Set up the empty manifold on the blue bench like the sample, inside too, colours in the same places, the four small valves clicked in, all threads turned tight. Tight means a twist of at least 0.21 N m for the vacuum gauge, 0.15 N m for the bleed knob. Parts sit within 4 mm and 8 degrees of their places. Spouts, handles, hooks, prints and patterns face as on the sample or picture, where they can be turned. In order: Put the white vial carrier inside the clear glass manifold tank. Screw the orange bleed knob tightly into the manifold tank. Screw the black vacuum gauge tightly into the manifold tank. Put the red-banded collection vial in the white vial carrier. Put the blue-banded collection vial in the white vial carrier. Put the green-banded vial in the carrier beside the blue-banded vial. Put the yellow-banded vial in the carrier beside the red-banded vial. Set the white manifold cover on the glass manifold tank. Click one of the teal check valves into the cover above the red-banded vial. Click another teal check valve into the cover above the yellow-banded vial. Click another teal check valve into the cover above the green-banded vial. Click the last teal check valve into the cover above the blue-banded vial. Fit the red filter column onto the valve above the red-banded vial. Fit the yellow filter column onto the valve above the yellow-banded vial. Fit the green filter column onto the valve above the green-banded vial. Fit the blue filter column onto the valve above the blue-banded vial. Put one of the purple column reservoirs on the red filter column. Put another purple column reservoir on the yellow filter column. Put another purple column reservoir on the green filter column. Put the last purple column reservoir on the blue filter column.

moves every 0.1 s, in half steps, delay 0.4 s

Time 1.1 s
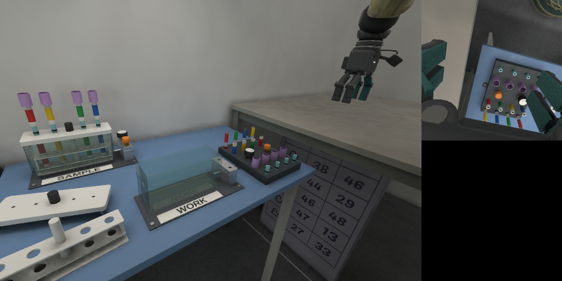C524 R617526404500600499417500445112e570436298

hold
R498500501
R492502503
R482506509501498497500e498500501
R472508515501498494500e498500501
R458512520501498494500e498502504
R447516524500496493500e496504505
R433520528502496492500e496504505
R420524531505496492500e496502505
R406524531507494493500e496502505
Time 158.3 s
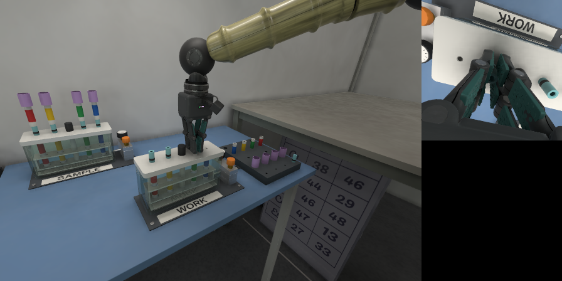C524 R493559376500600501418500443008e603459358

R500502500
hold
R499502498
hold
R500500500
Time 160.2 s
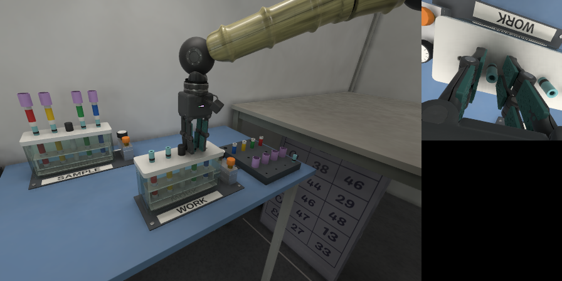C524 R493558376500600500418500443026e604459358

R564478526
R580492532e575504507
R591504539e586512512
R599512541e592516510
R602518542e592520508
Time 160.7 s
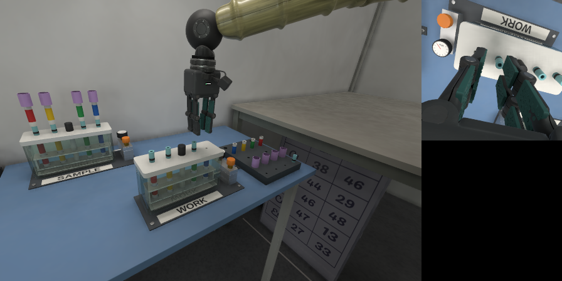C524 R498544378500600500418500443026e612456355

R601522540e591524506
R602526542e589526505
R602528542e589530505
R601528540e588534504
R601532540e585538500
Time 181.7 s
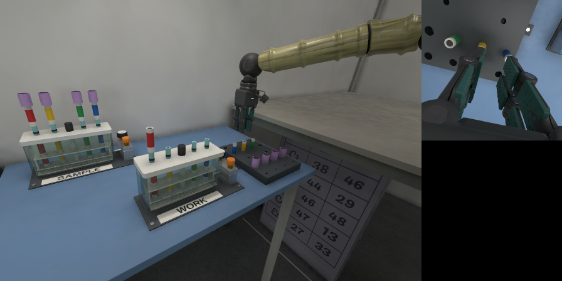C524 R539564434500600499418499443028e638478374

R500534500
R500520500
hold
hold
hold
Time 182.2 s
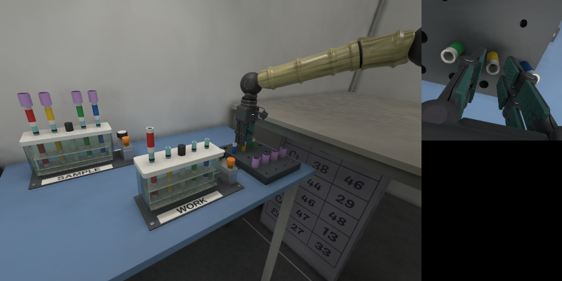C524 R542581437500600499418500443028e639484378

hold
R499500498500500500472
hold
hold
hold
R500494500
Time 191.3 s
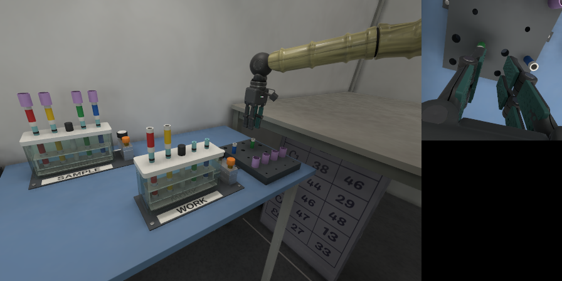C524 R551564442500600499418499443028e646481375

R500524500
R500508500
hold
hold
R499500498500500500472
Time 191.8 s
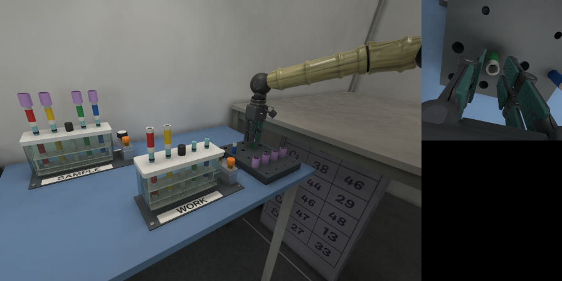C524 R553581445500600499418500443028e646487378

hold
hold
hold
hold
hold
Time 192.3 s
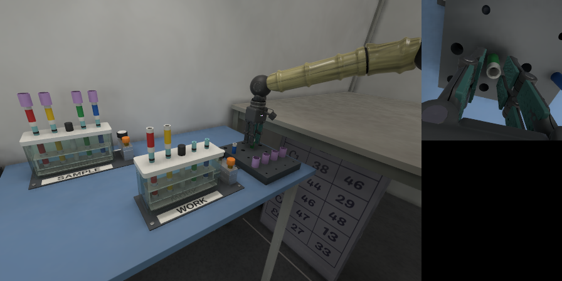C524 R553582445500600500418500443023e646488379

R499492498
R499480498
R499462498
R499444498
R492434491e502480485
R478434476e498478485
R464438461
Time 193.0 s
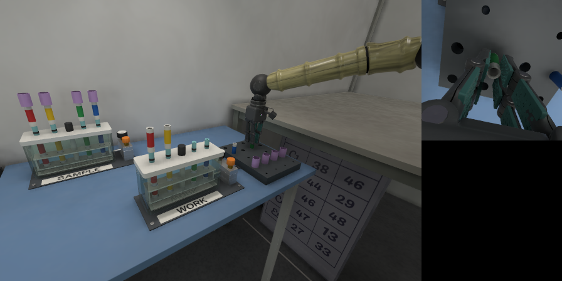C524 R553581445500600500418500443016e646487378

R452440447
R443444437
R439448430e471464480
R434452426e469468482
R430454423e463466479
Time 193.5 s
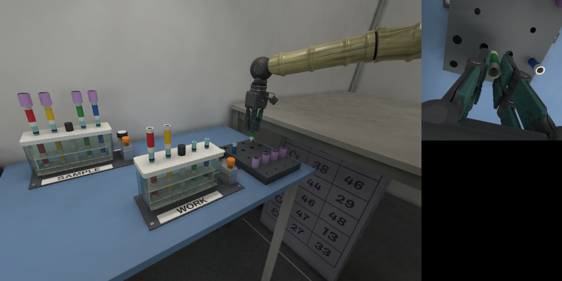C524 R549565441500600500418500443016e646480374

R428460420e459466476
R427460418e457466477
R428462420e454468477
R428464420e452470476
R427468418e449472475
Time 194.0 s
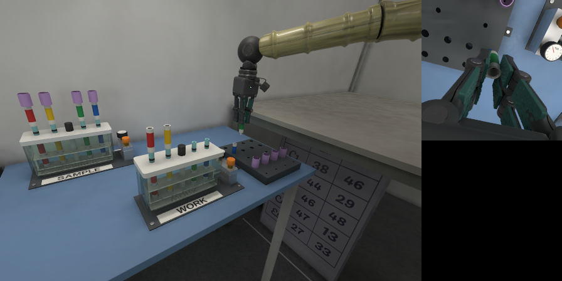C524 R533551422500600500418500443016e637470368

R428470420e448472474
R432474422e449474475
R435478427e450478477
R441484433e454484479
R448490443
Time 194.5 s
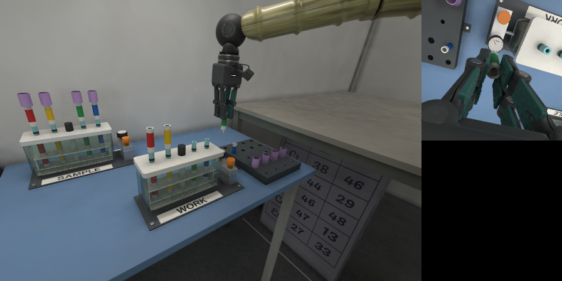C524 R515542402500600500418500443016e624461361

R459496455
R472502468
R484510482
R493516493
R499514498
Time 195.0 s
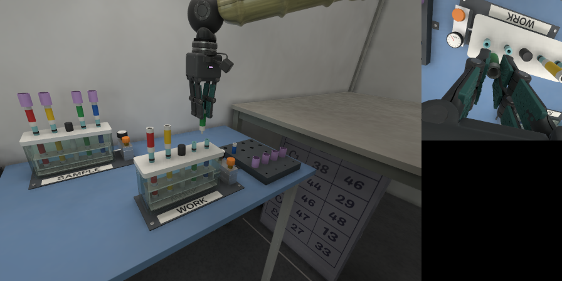C524 R496536382500600500418500443016e611455354

hold
hold
hold
hold
R500502500
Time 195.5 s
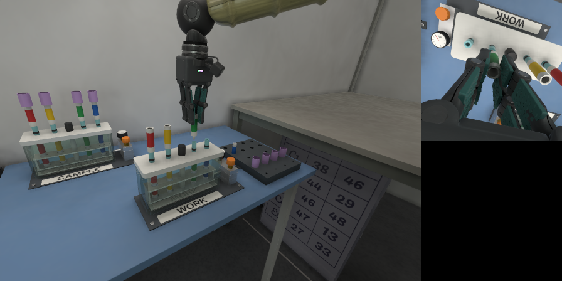C524 R492538377500600500418500443016e607455353

R500506500
R500508500
R502510499
R502510499
R500508500e501506509
R500508500
R500512500
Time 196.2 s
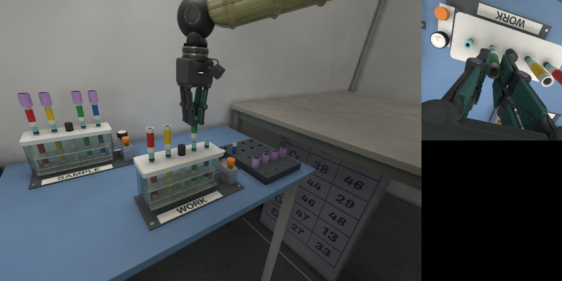C524 R492539377500600500418500443016e606455353

R499514498
R499514498
R500512500
hold
hold
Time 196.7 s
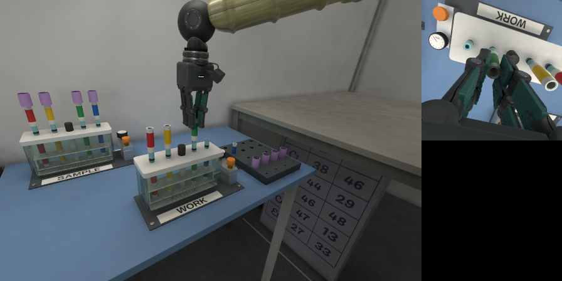C524 R492542377500600500418500443016e607456354

hold
R500500500
hold
hold
hold
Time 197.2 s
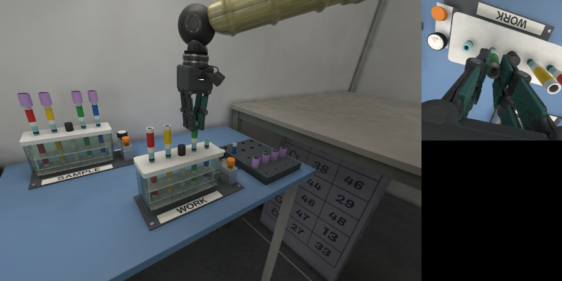C524 R492543377500600500418500443016e606456355

R500500500500500500512
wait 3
R499492498
R499478498
R500460500
R501446502
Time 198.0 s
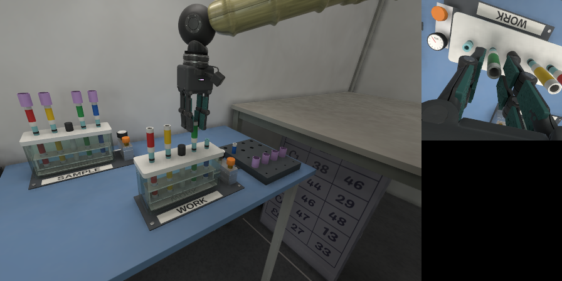C524 R492543377500600500418500443028e607456355

R508448509e513494494
R519466526e519502504
R531488542e525508513
R540508555e532514520
R548522564e536520527
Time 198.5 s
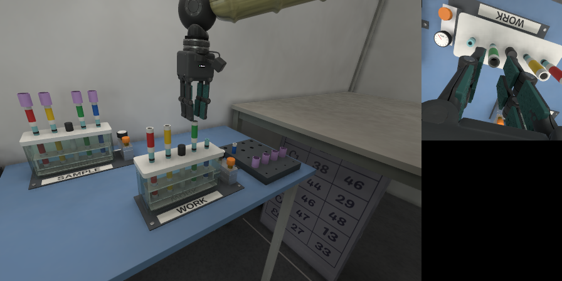C524 R492534377499600500418500443028e608454352

R554536575e538526530
R556544578e539530532
R557550580e538532533
R557554580e535534532
R556560578e533536534
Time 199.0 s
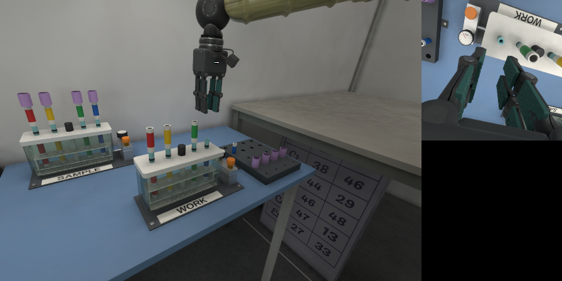C524 R503534391500600500418499443028e615457356

R554562575e532538532
R552566571e528538530
R549568566e523538528
R540568555e518536529
R533570545e513534525
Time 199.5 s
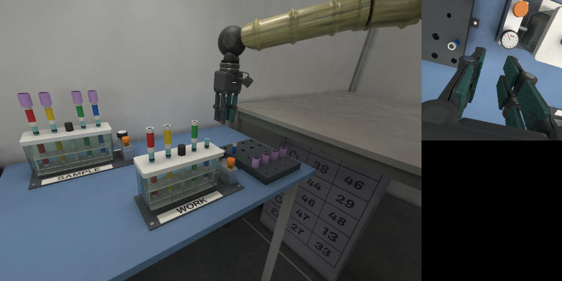C524 R518549413500600499418499443028e625466366

R524570530e507530522
R513566518e500526519
R504560507e495520515
R500552500e493516511
R499536498e495510508
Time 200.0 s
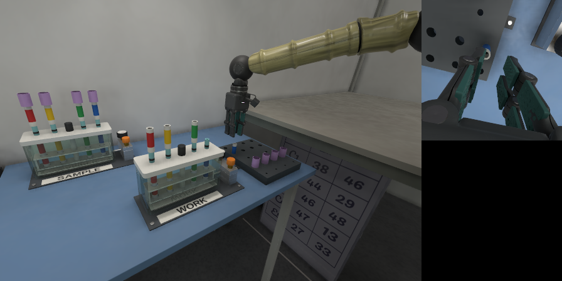C524 R530568428500600499418499443028e631476374

R499520498e496506505
R499506498e499504503
hold
hold
R500498500500500500472
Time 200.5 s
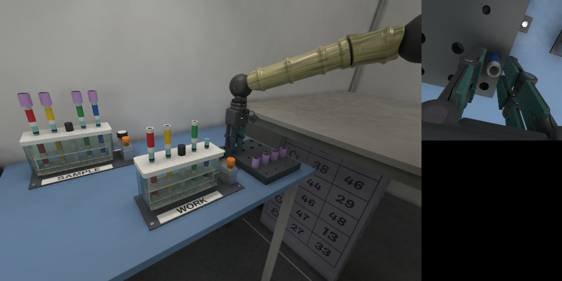C524 R531582430500600499418500443028e630482378

hold
hold
hold
R499496498
R499484498
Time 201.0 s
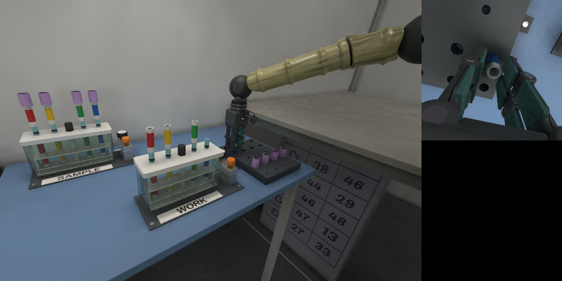C524 R531582430500600500418500443018e631482378

R499468498
R499448498
R495436492e506478484
R485428476e502474480
R474428459e494468475
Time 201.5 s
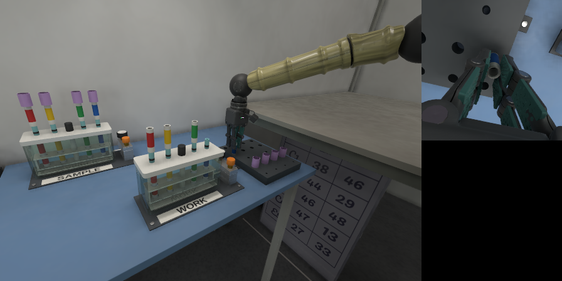C524 R531580430500600500418500443016e631482378

R465430444e487462473
R457432432e482460471
R453434426e478460469
R450438421e475462468
R448440417e472462468
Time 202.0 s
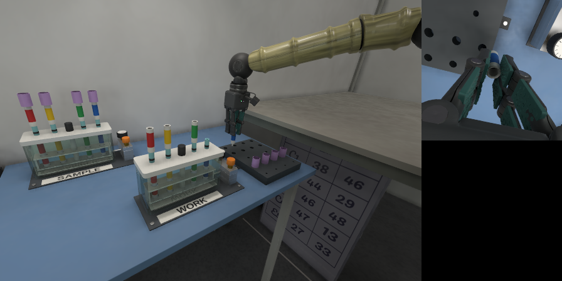C524 R527562424500600500418500443016e631475373

R449446419e468464468
R448450422e468468468
R454458427e470472472
R458468434e473476477
R466478446e477482482
